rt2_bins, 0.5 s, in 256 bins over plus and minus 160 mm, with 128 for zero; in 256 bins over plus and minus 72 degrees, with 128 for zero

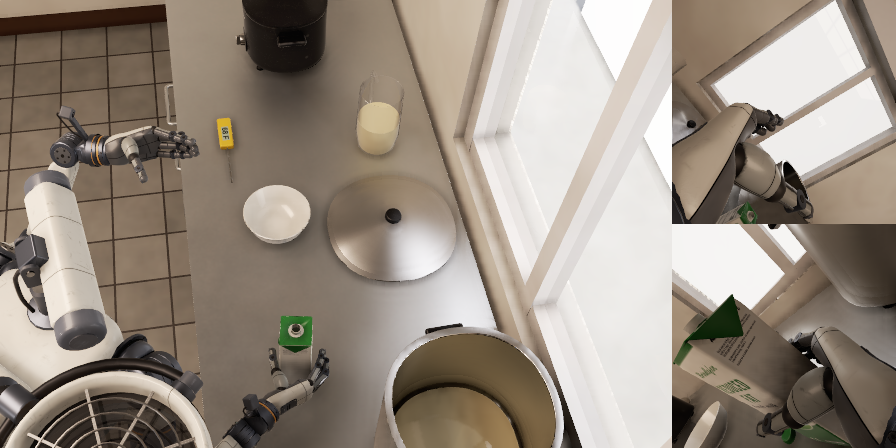R 379 -255 111, 83 55 -11, 55 -83 -1, 94, tips 15 -8 124, 21 101 125, 4 102 125, -12 102 122, -28 102 104. L 403 73 516, -17 -97 16, -99 17 -3, 96, tips 15 12 123, 21 -106 124, 4 -106 125, -13 -107 122, -28 -104 102. Camera -271 -727 1764, 49 30 -82, 57 -82 4

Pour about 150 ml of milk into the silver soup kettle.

0 131 129 127 128 128 128 48 128 141 130 128 122 129 128 125 128 128 123 128 128 123 130 128 128 128 128 128 128 0 128 128 128 128 128 128 128 128 128 128 128 128 128 128 128
